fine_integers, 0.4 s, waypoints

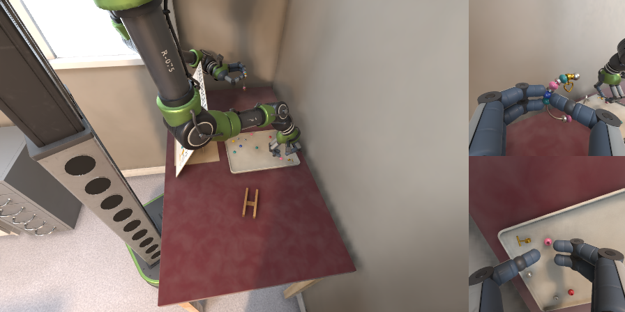R 512 -269 27, 0 0 -100, -75 66 0, 18, tips 0 -18 129, 12 17 131, -12 17 131. L 588 80 210, 60 -80 5, -78 -60 -20, 5, tips 0 12 128, 12 -10 130, -12 -10 131. Base. Camera -34 -595 732, 41 49 -77, 78 -62 2
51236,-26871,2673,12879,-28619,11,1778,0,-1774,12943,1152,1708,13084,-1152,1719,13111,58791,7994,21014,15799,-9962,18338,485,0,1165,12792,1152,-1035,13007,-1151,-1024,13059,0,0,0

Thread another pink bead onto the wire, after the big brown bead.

51141,-26683,636,12829,-28840,478,1729,0,-1793,12952,1152,1751,13099,-1151,1710,13119,58798,7977,21044,15799,-9955,18336,0,0,779,12668,1151,-561,12728,-1152,-666,12876,0,5,0
